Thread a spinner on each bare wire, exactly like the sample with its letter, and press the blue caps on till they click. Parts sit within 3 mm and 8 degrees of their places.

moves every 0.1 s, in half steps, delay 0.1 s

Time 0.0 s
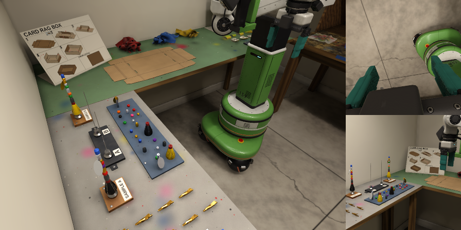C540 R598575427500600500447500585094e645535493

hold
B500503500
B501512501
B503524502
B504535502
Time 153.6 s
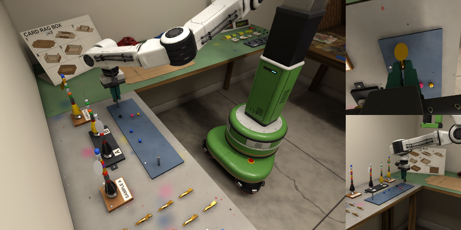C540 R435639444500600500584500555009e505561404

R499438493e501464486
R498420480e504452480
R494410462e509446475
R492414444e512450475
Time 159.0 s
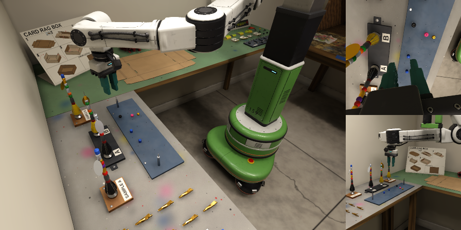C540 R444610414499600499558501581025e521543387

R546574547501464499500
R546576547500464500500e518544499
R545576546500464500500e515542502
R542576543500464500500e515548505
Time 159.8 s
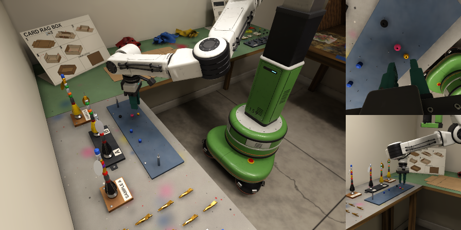C540 R460641431500600499513501599025e528563388

R504526502500490500500
R501510499500496500500
hold
hold
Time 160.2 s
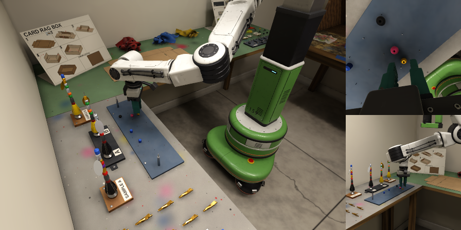C540 R461647431500600500506500600025e529567389

hold
R500510500
R500520500
R501526501
R500522500
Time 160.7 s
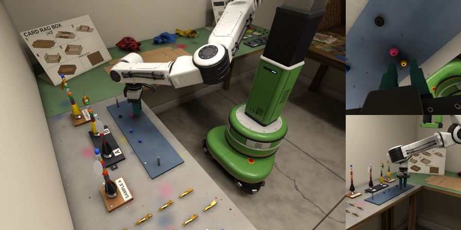C540 R461649431500600500506500600025e529568390

R500514500
hold
hold
R500498500500500500475
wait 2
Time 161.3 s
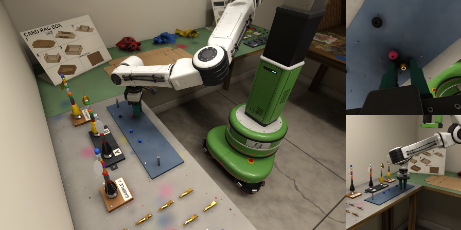C540 R461652431500600500506500600025e529570391

R500500500
hold
hold
R500498500
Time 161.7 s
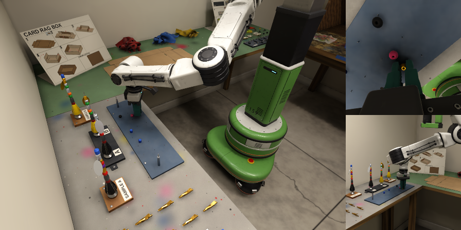C540 R461652431500600500506500600011e529570391

R500488500
R499472501500498500500
R494446497500490500500e498472489
R488426490500484500500e496460484
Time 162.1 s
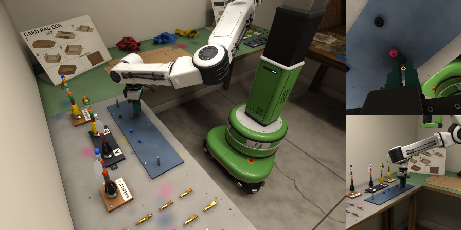C540 R460648431500600500505500600011e529569390

R474412475500478500500e491454487
R460410463501476499500e486454491
R452408457501476499500e478452496
R449408457500476500500e479454498
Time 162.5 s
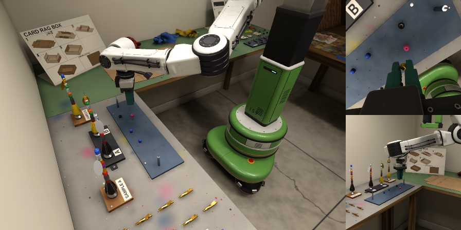C540 R454630425500600500489500599011e527560387

R449408457499474501500e476450500
R449410457499474501500e472448505
R449410457500474500500e471448507
R449410457500476500500e471448510
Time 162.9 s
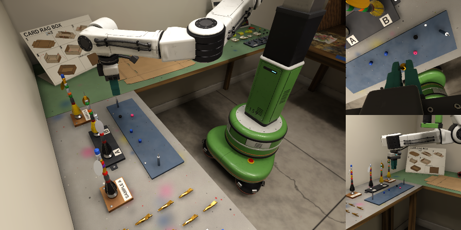C540 R444611416500600500471500596011e522550387

R447418454500476500500
R444430451500476500500
R440450449500478500500
R438468451499480501500
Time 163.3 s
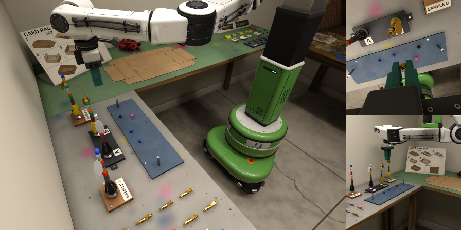C540 R432595406501600501455499589011e514540391

R451486461499486501500
R466496475499490501500
R482500487
hold
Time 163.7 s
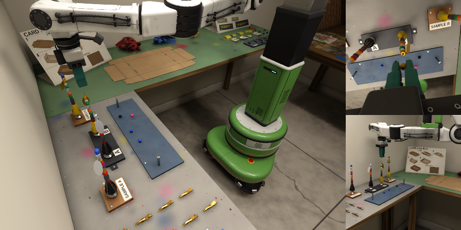C540 R423592399500600501446499584011e506537397

hold
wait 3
R501502501
hold
hold
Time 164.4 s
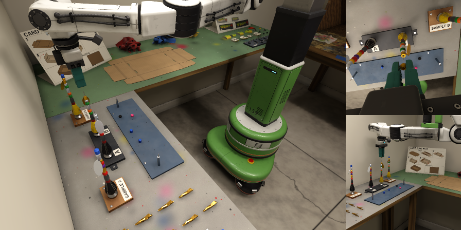C540 R423592399500600500446500584011e505537398

hold
R500508500
R500518500
R500522500
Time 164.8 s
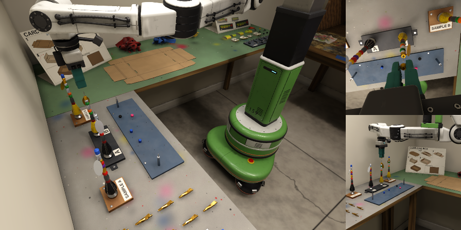C540 R423594399500600500446500584011e505538398

R500520500
R500522500e500504500
R500524500
R500524500
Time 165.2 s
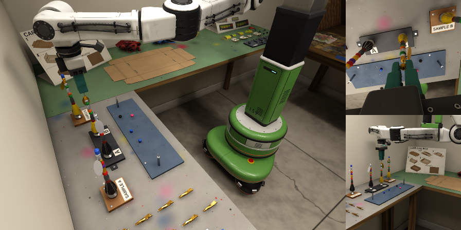C540 R423599399500600500446500584011e505540398

R501524501
R501516501
hold
hold
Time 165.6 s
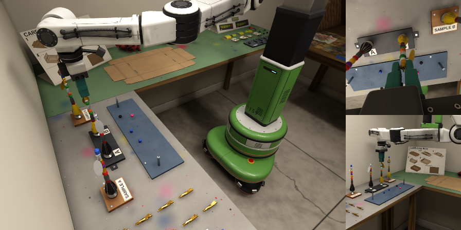C540 R423602399500600500446500584011e505542398

hold
R500502500500500500514
hold
hold
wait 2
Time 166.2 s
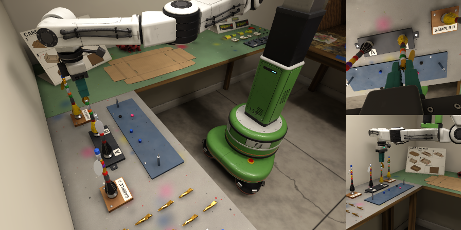C540 R423602399500600500446500584011e506542398

hold
hold
hold
R507498505
R518498511
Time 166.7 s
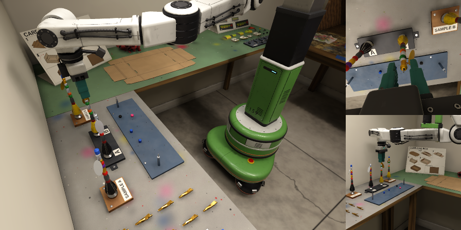C540 R423603399500600500446500584025e506542398

R540498523
R564500537
R582512533e569514450
R589536513e576522452
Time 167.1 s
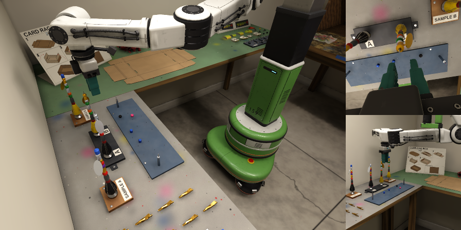C540 R433603404500600500446500584025e513543393

R585558489
R579574471
R571580459
R567582455e566542480
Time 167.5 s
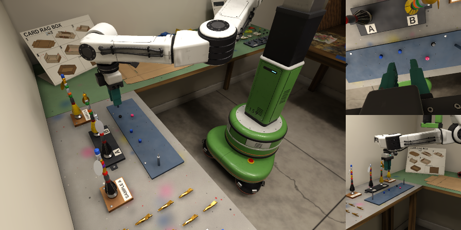C540 R450615402500600500446500584025e528550384

R564582457e561536484
R561580460
R552580465
R541580473
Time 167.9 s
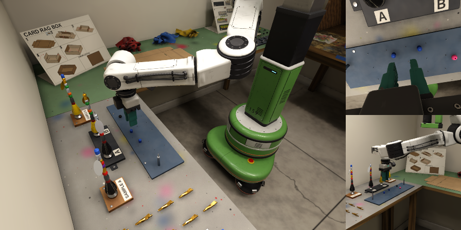C540 R463633393500600500446500584025e542559381

R526570481
R515550489
R506530497
hold
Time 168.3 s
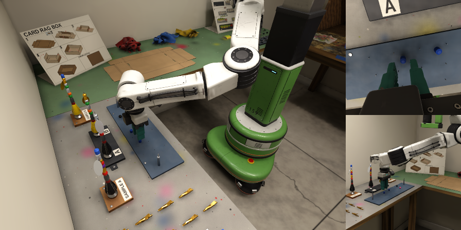C540 R468646390500600500446500584025e548567382

hold
hold
hold
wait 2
R500514500
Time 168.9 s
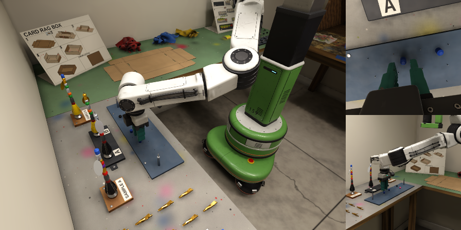C540 R468646390500600500446500584025e548568382

R499526499e493506504
R500532500
R500526500
R501518501
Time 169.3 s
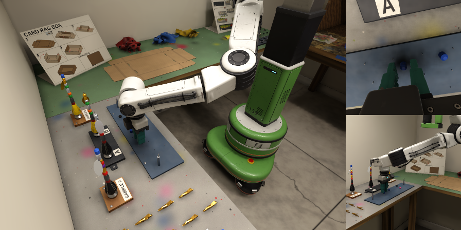C540 R468652390500600500446500584025e547569383

hold
hold
R501498499500500500475
hold
hold
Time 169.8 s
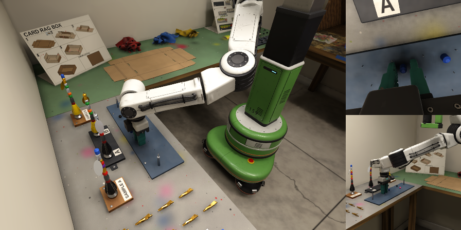C540 R468653390500600500446500584025e547570383

hold
hold
hold
hold
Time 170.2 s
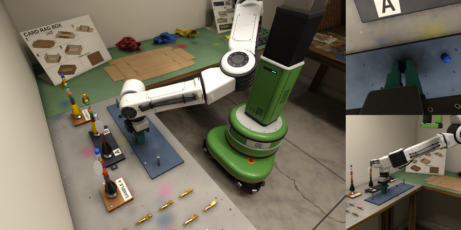C540 R468653389500600500446500584012e547570383

hold
R500498500
R500486500
R499470501
R496444498
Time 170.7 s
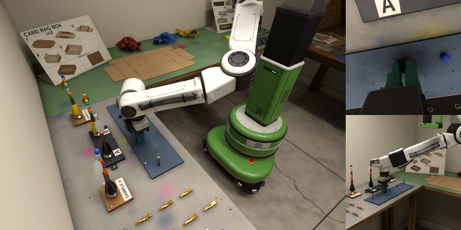C540 R468651389500600500446500584011e547570383

R492422494
R481404485e488444484
R470396482
R464392479
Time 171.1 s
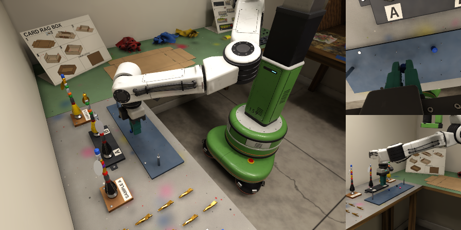C540 R465634387500600500446500584011e547562380

R466392477
R464392476e472438496
R464394476e465438500
R460400474e459440505
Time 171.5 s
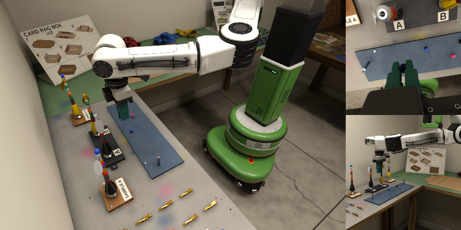C540 R457612382500600500446500584011e541550379

R453410470
R442430464
R436454461
R448478467
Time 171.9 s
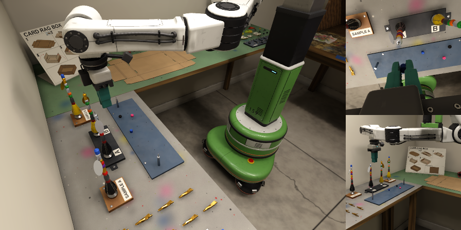C540 R447595376500600501446499584011e531539381

R464494476
R482500487
hold
hold
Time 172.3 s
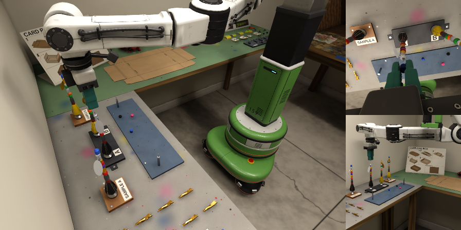C540 R440593371500600501446499584011e521537386

hold
R501512499
R501522499
R500524500
R501520501
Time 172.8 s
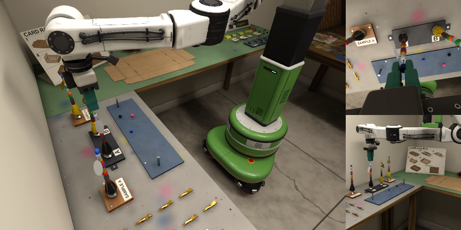C540 R440596371500600500446500584011e522538386

R501516501
R500512500
R500506500
hold
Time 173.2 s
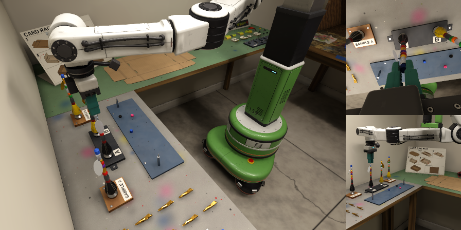C540 R440599371500600500446500584011e522540386

R500500500
hold
hold
R500500500499500499510
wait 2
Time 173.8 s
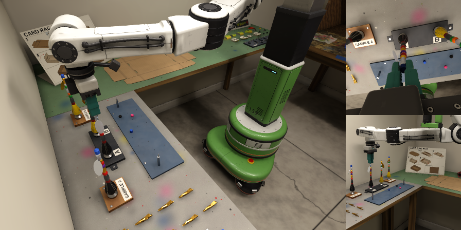C540 R440600371500600500446500584011e521541386

hold
hold
hold
R500494500
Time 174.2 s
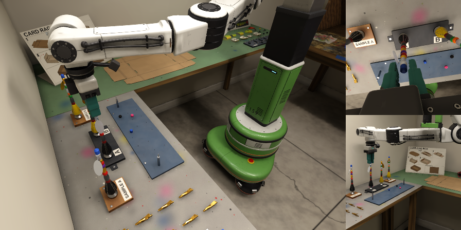C540 R440600371501600500446500584021e521541387

R501486501
R501480501
R501480501e506484497
R500484500
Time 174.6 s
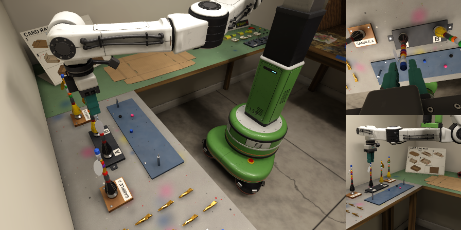C540 R441597371501600500446500584021e521539386

hold
hold
hold
R501500501500500500479
hold
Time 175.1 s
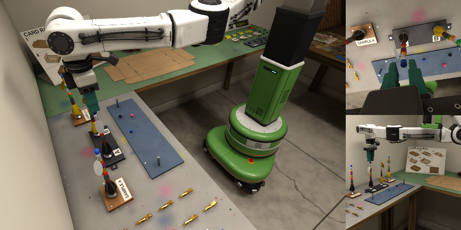C540 R440596371501600500446500584021e521538386

hold
hold
hold
hold
hold
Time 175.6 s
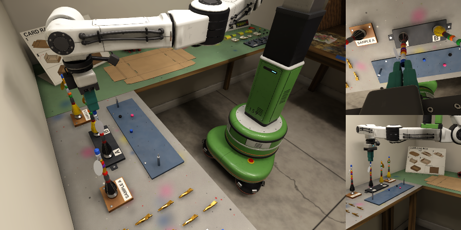C540 R441596371501600500446500584002e521538386

hold
R500502500
R500508500
R500508500
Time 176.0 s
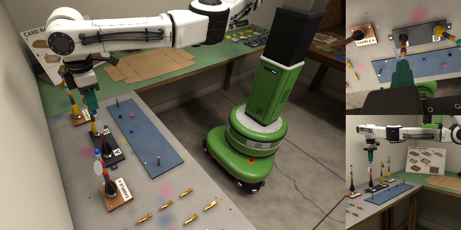C540 R441596371501600500446500584000e521538386

R500504500
hold
hold
R500508500
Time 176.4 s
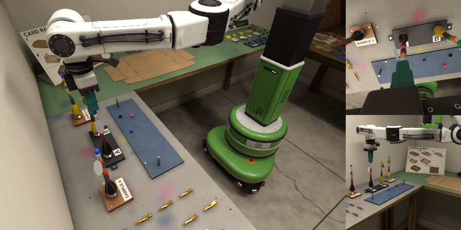C540 R440597371501600500446500584000e521538386

R500512500
R500520500
R500526500500500500500
R501532501
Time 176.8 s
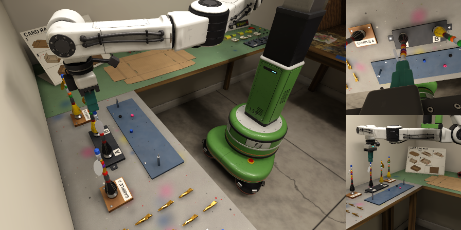C540 R440597371500600500446500584000e521539386

R500536500
hold
hold
hold
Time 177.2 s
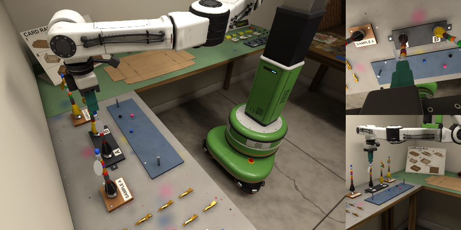C540 R440597371500600500446500584000e521539386

R500524500
R504510502
R515490511500502500500
R532476523500504500525
R551490540500506500500e555494471
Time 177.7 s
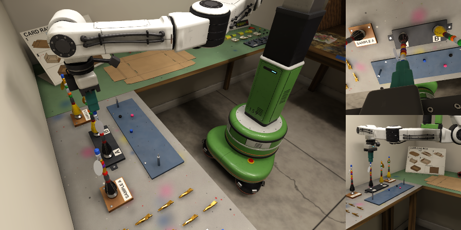C540 R441597372500600500447500585000e523539385

R559524555500508500500e563514471
R547560560501508499500e549536482
R529580558501508499500e527548494
R518590554501510499500e513550502
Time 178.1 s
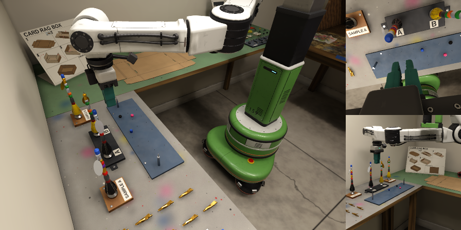C540 R452600382500600499451501587016e534542380

R515592552500510500500e510550505
R515592552501508501500e507552507
R515590552500508500500e504552510
R514588547500510500500e501552513
